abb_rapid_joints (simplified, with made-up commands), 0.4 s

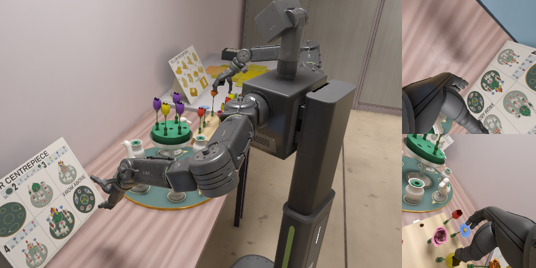R joints 110 69 -119 97 112 -45 -26, 532 -312 214, -1 0 -100, 72 70 0, 50, tips 13 8 105, 20 70 106, 5 70 105, -9 34 56, -18 33 50. L joints 83 119 -108 122 61 -29 -153, 359 542 166, 96 17 -22, 21 3 98, 81, tips 13 12 103, 17 -91 104, 4 -92 105, -11 -92 102, -23 -90 84. Torso joints 752. Base. Camera -456 1015 864, 57 -67 -48, -75 -66 3
T_ROB_R: MoveAbsJ [109.9,69.2,-118.7,97.3,111.6,-44.9,-26.0], v10, fine, tool0;
T_ROB_R: g_MoveTo 50.2;
T_ROB_R: Set_thumb [12.9,7.5,104.7];
T_ROB_R: Set_index [19.8,70.3,105.5];
T_ROB_R: Set_middle [5.3,70.3,105.3];
T_ROB_R: Set_ring [-8.6,33.5,55.7];
T_ROB_R: Set_little [-18.4,32.8,49.9];
T_ROB_L: MoveAbsJ [82.8,119.4,-108.2,121.6,60.7,-28.9,-153.0], v10, fine, tool0;
T_ROB_L: g_MoveTo 80.6;
T_ROB_L: Set_thumb [12.7,12.1,102.7];
T_ROB_L: Set_index [17.4,-90.8,103.6];
T_ROB_L: Set_middle [3.5,-91.7,104.6];
T_ROB_L: Set_ring [-10.5,-92.1,101.5];
T_ROB_L: Set_little [-23.3,-89.8,84.5];
Set_torso [751.8];
Set_base [0.0,0.0,0.0];

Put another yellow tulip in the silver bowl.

T_ROB_R: MoveAbsJ [97.9,67.4,-114.6,84.3,124.6,-45.7,-52.3], v200, fine, tool0;
T_ROB_R: g_MoveTo 50.3;
T_ROB_R: Set_thumb [13.0,7.6,104.7];
T_ROB_R: Set_index [19.7,71.0,105.4];
T_ROB_R: Set_middle [5.3,70.4,105.3];
T_ROB_R: Set_ring [-8.6,33.5,55.6];
T_ROB_R: Set_little [-17.6,32.8,50.6];
T_ROB_L: MoveAbsJ [82.8,119.5,-108.2,121.6,60.8,-28.8,-153.0], v10, fine, tool0;
T_ROB_L: Set_thumb [12.8,12.2,102.8];
T_ROB_L: Set_index [17.4,-90.8,103.7];
T_ROB_L: Set_middle [3.6,-91.0,104.5];
T_ROB_L: Set_ring [-10.5,-92.2,101.5];
T_ROB_L: Set_little [-23.4,-89.7,84.6];
Set_base [0.1,0.0,0.0];
